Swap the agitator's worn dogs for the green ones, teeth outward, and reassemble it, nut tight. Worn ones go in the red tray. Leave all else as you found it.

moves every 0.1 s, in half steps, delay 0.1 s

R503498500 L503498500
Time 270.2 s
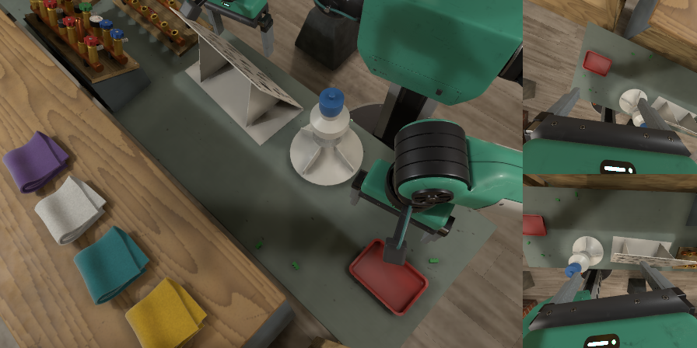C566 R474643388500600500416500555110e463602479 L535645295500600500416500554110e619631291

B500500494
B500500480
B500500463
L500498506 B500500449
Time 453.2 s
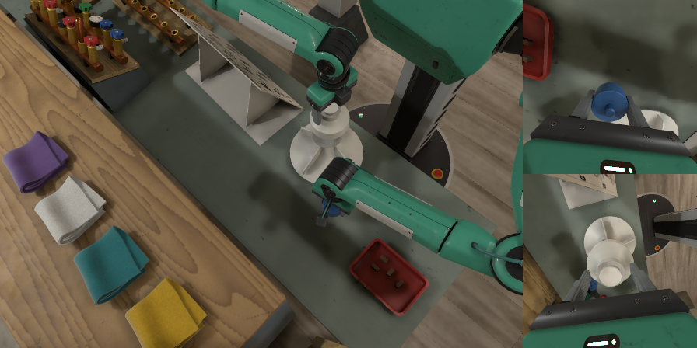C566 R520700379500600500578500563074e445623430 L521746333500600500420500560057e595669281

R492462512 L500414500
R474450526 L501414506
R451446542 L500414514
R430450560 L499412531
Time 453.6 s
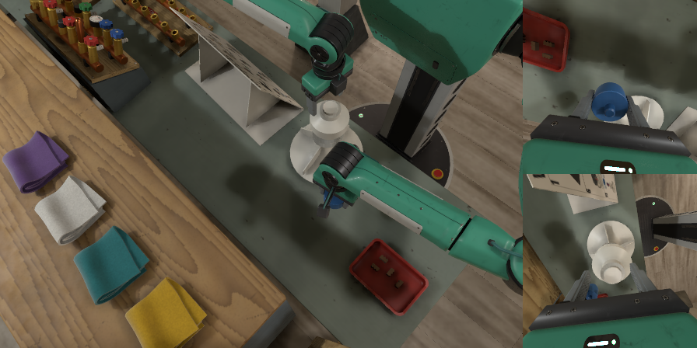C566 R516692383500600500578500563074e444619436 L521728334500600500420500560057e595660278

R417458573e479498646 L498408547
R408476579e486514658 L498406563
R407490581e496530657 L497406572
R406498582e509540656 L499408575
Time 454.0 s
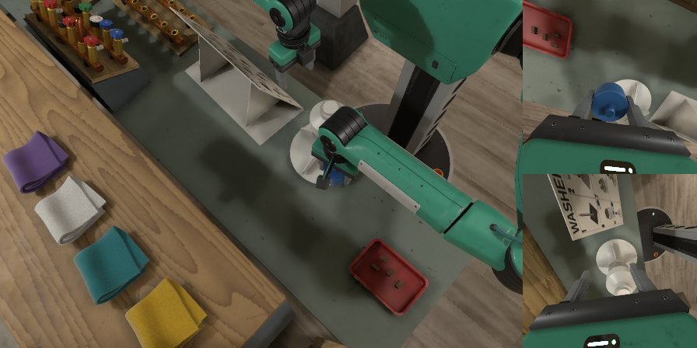C566 R498684398500600500578500563074e440619466 L521708344500600500420500560057e589651279

R405500581e522546650 L499408575
R408500576e532546635 L500412577e440444526
R413500572e538542622 L499420575
R427500565e538536596 L499442578
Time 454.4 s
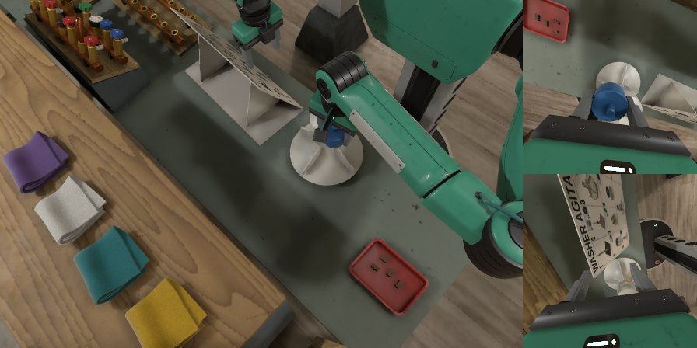C566 R478684415500600500578500563074e445628499 L520689361500600500420500560057e577640285

R444502550e530528567 L500466581
R465510528 L501486572
R485518512 L502498556
R498514503 L503512533
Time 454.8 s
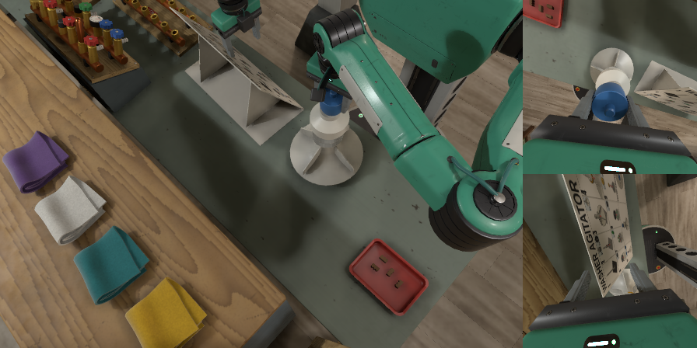C566 R467686424500600500578500563074e451634515 L520683377500600500420500560057e564633293

L503518514
R503498499 L504514505
hold
hold
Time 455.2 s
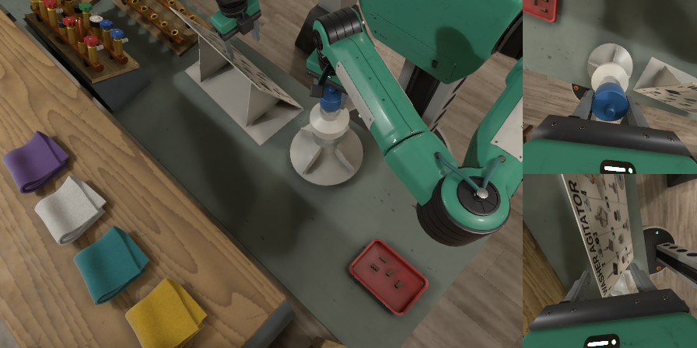C566 R467688424500600501578500563074e452635516 L520686380500600500420500560057e560635296

hold
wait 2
R504498498 L504498498
hold
hold
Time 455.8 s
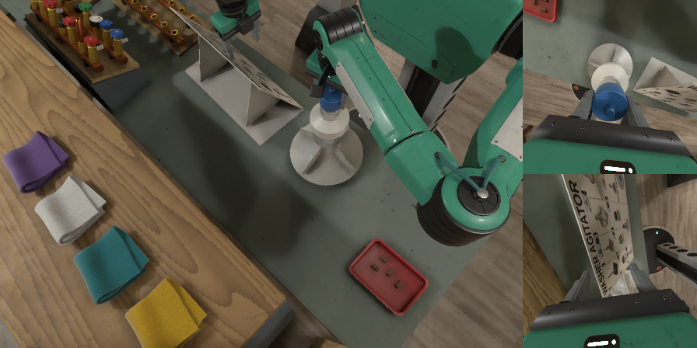C566 R467688424500600501578500563074e452635516 L520686380500600500420500560057e560635296

hold
L503508499
L503520499
L503522499
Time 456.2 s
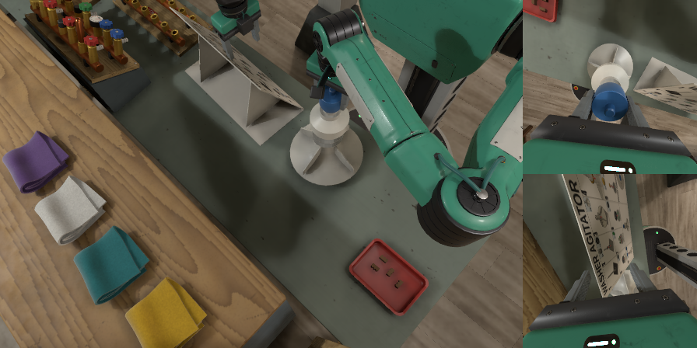C566 R467688424500600501578500563074e452635516 L520688380500600500420500560057e560635296

L503516499
hold
hold
L502498501
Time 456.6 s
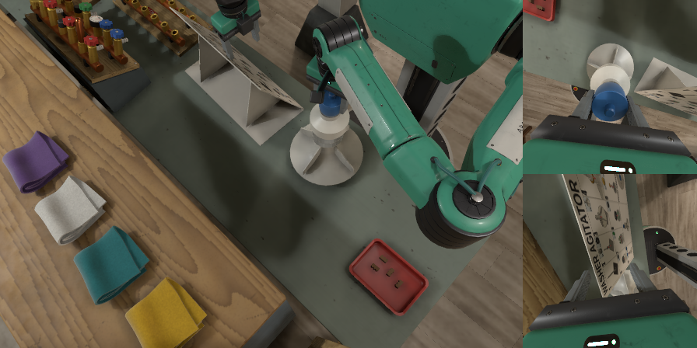C566 R467688424500600501578500563074e452635516 L520691380500600500420500560057e560638296

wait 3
L503502499
L503506499
L503508499
L504506500
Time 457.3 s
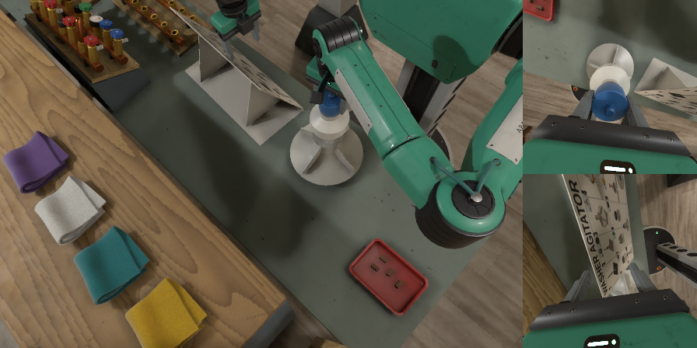C566 R467688424500600501578500563074e452635516 L520691380500600500420500560057e560638296

L504504500
hold
L503504499
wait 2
L503500499
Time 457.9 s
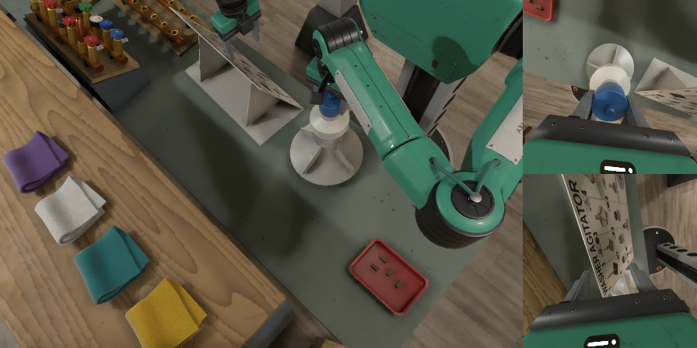C566 R467688424500600501578500563074e452635516 L520692380500600500420500560057e560638296

L503496499
hold
R504496500
hold
hold
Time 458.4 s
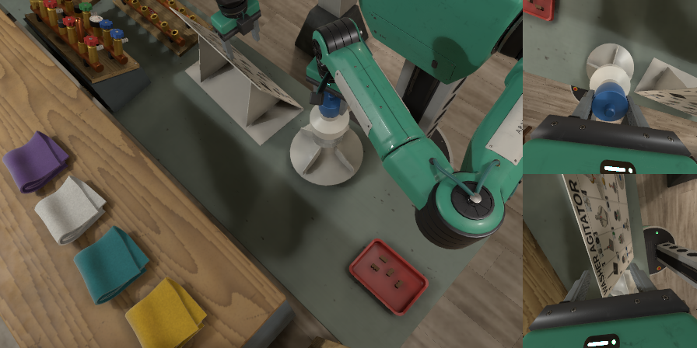C566 R467687424500600501578500563074e452635516 L520692380500600500420500560057e560638296

L504496500500500500521
hold
hold
hold
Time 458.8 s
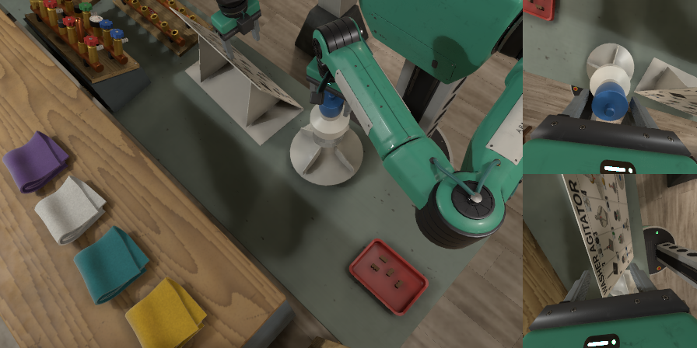C566 R467687424500600501578500563074e452635516 L520691380500600500420500560078e560638296

L503496499
L502474501
L502446501
L506428499
L508422495
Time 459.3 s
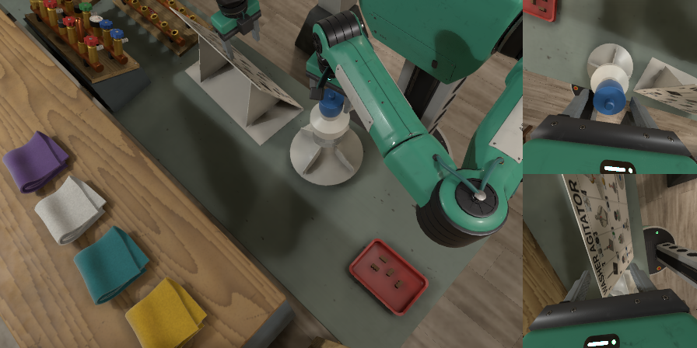C566 R467687424500600501578500563074e452635516 L520686380500600500420500560078e560635296

L521430485
L541444474
L564458456
L582466443
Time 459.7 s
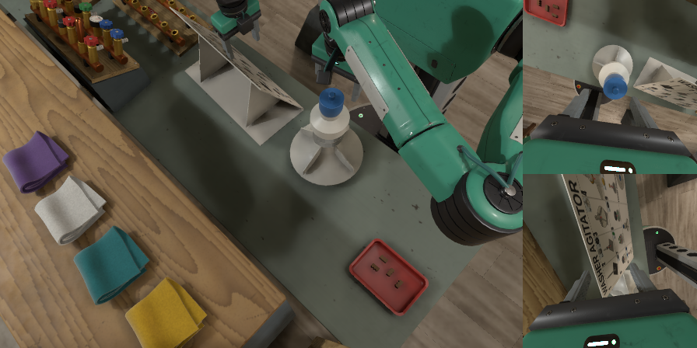C566 R467688424500600500578500563074e452635516 L524671377500600500420500560078e565627294

L589468441e594488451
L585470443
L570476455
L553486465
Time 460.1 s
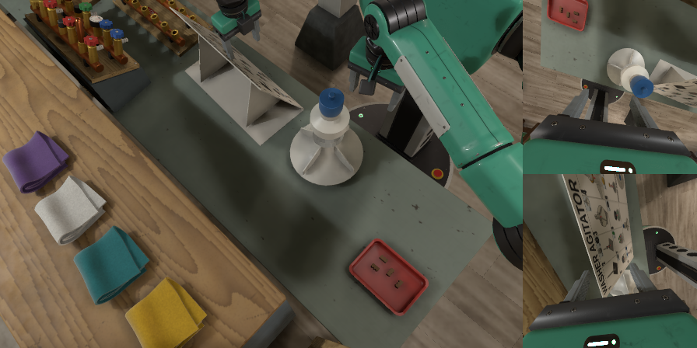C566 R467687424500600501578500563074e452635516 L541664365500600500420499560078e584625283

L530502479
L515514491
L507512497
hold
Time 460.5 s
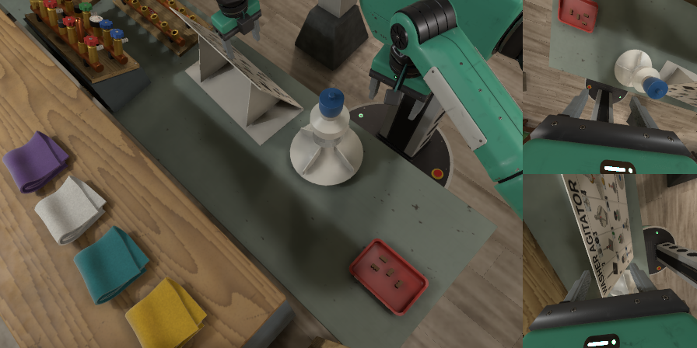C566 R467687424500600501578500563074e452635516 L548664359500600500420500560078e593627280

hold
hold
hold
hold
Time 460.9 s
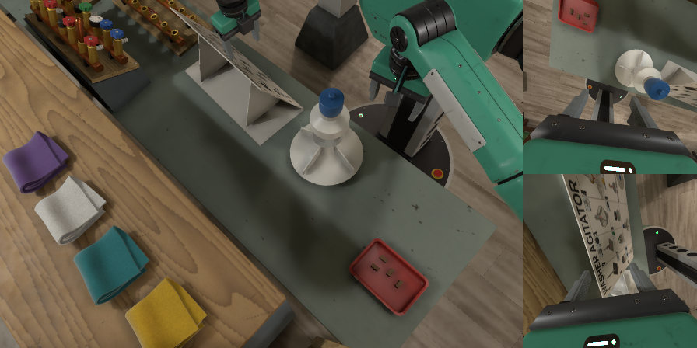C566 R467687424500600501578500563074e452635516 L548665359500600500420500560078e593627279

hold
hold
hold
hold
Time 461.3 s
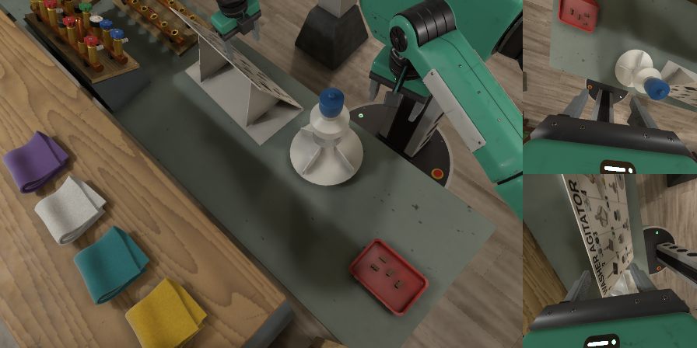C566 R467687424500600501578500563074e452635516 L548665359500600500420500560078e593627279

done
